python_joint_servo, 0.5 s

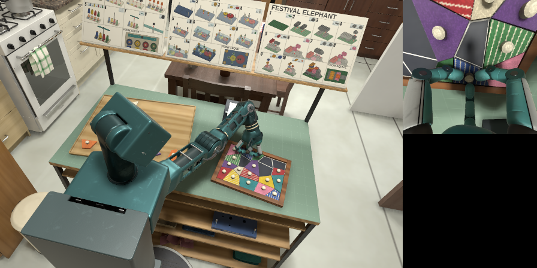R joints 28 74 29 -41 -104 -94, 572 -340 21, 0 0 -100, 55 83 0, 24, tips 0 -22 136, 17 10 136, -17 10 136. Torso joints 472. Base. Camera -291 -212 965, 70 9 -71, 20 -98 8
arm.servo_j([0.487, 1.290, 0.513, -0.719, -1.810, -1.647])
arm.gripper.move(0.024)
arm.move_thumb(0.000, -0.022, 0.136)
arm.move_index(0.017, 0.010, 0.136)
arm.move_middle(-0.017, 0.010, 0.136)
torso.move(0.472)
base.move(0.000, 0.000, 0.000)

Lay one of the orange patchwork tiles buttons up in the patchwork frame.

arm.servo_j([0.372, 1.205, 0.930, -0.844, -1.956, -1.632])
arm.gripper.move(0.030)
arm.move_thumb(0.000, -0.023, 0.136)
arm.move_index(0.020, 0.011, 0.137)
arm.move_middle(-0.020, 0.012, 0.136)
